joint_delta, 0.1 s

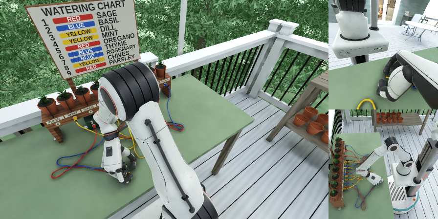R joints -9 29 113 -15 96 -158, 356 65 4, -28 -33 -90, -76 65 0, 10, tips 25 44 155, 25 89 157, 9 62 105, -14 57 94, -31 55 84. Torso joints 471. Base. Head -33 44. Camera 10 112 721, 61 -39 -69, -54 -84 0

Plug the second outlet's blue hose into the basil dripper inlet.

R498506497501497503499t500500500i500500500m499500500r500500500l501500499 B500500500
